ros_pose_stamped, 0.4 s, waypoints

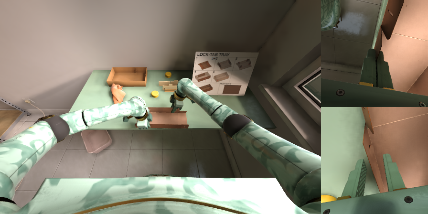R 533 -82 806, -3 22 -98, -100 2 3, 28. L 417 74 799, 2 -18 -98, 100 -2 3, 0. Base. Head 0 54. Camera 129 0 1393, 58 0 -81, 0 -100 0
right_pose: {position: {x: 0.5330, y: -0.0816, z: 0.8059}, orientation: {x: -0.695, y: 0.710, z: 0.089, w: 0.067}}
right_gripper: {position: 0.0280}
left_pose: {position: {x: 0.4172, y: 0.0738, z: 0.7995}, orientation: {x: 0.712, y: 0.696, z: -0.053, w: 0.073}}
left_gripper: {position: 0.0001}
base: {forward: 0.0000, left: 0.0000, turn_left: 0.000}
head: {pan: 0.000, tilt: 0.948}

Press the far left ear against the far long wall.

right_pose: {position: {x: 0.5285, y: -0.0905, z: 0.8587}, orientation: {x: -0.730, y: 0.673, z: 0.078, w: 0.086}}
left_pose: {position: {x: 0.4171, y: 0.0738, z: 0.7991}, orientation: {x: 0.712, y: 0.696, z: -0.054, w: 0.073}}
left_gripper: {position: 0.0000}
